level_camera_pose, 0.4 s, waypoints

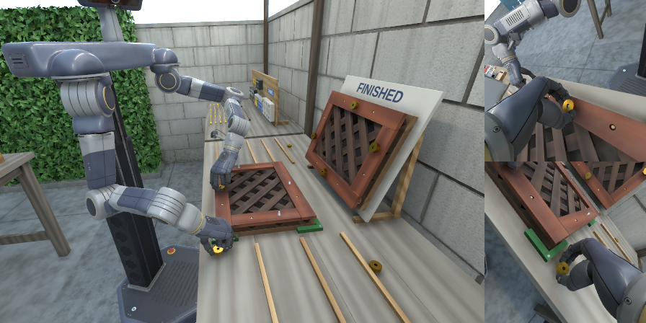R -91 519 503, 0 100 0, 87 0 50, 22, tips 16 28 124, 24 65 125, 6 65 125, -10 43 56, -22 42 51. L -97 468 763, 1 100 1, 55 -1 83, 19, tips 21 -30 124, 24 -66 125, 5 -61 125, -10 -40 62, -21 -40 56. Base. Camera 536, -2 43 90, 100 4 0
R477630376500600500587500550022t500500500i500500500m500500500r500500500l500500500 L476617441501600501555499583019t500500500i500500500m500500500r500500500l500500500 B500500500

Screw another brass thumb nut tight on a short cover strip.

R477630376500600500587500549007t501514497i499493499m500493497l501499500 L475617441500600500593500538004t493475490i497517494m501513494r500500496l500500497
